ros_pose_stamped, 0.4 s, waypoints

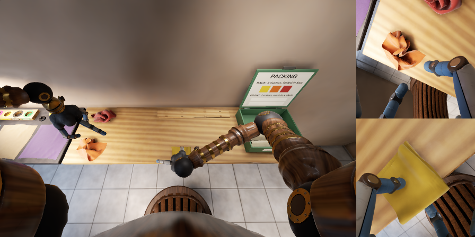R 361 -21 11, 37 0 -93, -93 0 -37, 62, tips 0 -41 179, 146 0 157, 0 41 179, -146 0 157. L 481 534 207, 0 -1 -100, 97 -26 1, 54, tips 0 36 179, 146 0 157, 0 -37 178, -146 0 158. Base. Head 0 56. Camera 106 3 872, 56 0 -83, 0 -100 0
right_pose: {position: {x: 0.3612, y: -0.0212, z: 0.0113}, orientation: {x: -0.693, y: 0.696, z: -0.133, w: 0.131}}
right_gripper: {position: 0.0622}
right_thumb: {thumb_x: 0.0000, thumb_y: -0.0410, thumb_z: 0.1786}
right_index: {index_x: 0.1459, index_y: 0.0000, index_z: 0.1572}
right_middle: {middle_x: 0.0001, middle_y: 0.0408, middle_z: 0.1788}
right_ring: {ring_x: -0.1461, ring_y: 0.0001, ring_z: 0.1574}
left_pose: {position: {x: 0.4808, y: 0.5341, z: 0.2068}, orientation: {x: 0.793, y: 0.609, z: 0.000, w: 0.004}}
left_gripper: {position: 0.0537}
left_thumb: {thumb_x: 0.0000, thumb_y: 0.0364, thumb_z: 0.1785}
left_index: {index_x: 0.1461, index_y: 0.0000, index_z: 0.1572}
left_middle: {middle_x: 0.0001, middle_y: -0.0369, middle_z: 0.1784}
left_ring: {ring_x: -0.1461, ring_y: 0.0000, ring_z: 0.1575}
base: {forward: 0.0000, left: 0.0000, turn_left: 0.000}
head: {pan: -0.001, tilt: 0.978}

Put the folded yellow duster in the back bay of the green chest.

right_pose: {position: {x: 0.3768, y: -0.0212, z: 0.0112}, orientation: {x: -0.693, y: 0.696, z: -0.132, w: 0.132}}
right_gripper: {position: 0.0625}
right_index: {index_x: 0.1457, index_y: 0.0000, index_z: 0.1570}
right_middle: {middle_x: 0.0001, middle_y: 0.0410, middle_z: 0.1789}
right_ring: {ring_x: -0.1461, ring_y: 0.0001, ring_z: 0.1575}
left_pose: {position: {x: 0.4809, y: 0.5343, z: 0.2066}, orientation: {x: 0.793, y: 0.609, z: -0.001, w: 0.004}}
left_gripper: {position: 0.0536}
left_thumb: {thumb_x: 0.0000, thumb_y: 0.0360, thumb_z: 0.1785}
left_index: {index_x: 0.1454, index_y: 0.0000, index_z: 0.1579}
left_middle: {middle_x: 0.0001, middle_y: -0.0370, middle_z: 0.1784}
left_ring: {ring_x: -0.1461, ring_y: 0.0000, ring_z: 0.1577}
base: {forward: 0.0001, left: 0.0000, turn_left: 0.000}
